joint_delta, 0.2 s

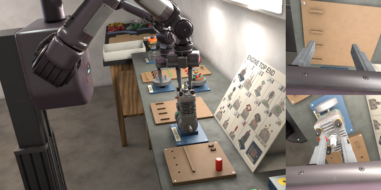R joints 137 1 -132 96 -44 43 -67, 477 3 201, 0 0 -100, 95 -32 0, 26. L joints 125 49 -131 112 -70 15 58, 454 255 129, 0 0 -100, 100 1 0, 69. Torso joints 753. Base. Camera 278 -1108 630, 3 93 -38, 99 -8 -11

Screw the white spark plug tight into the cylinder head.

R494499500501500494346500 L501500500500499501500500 T499 B500500500
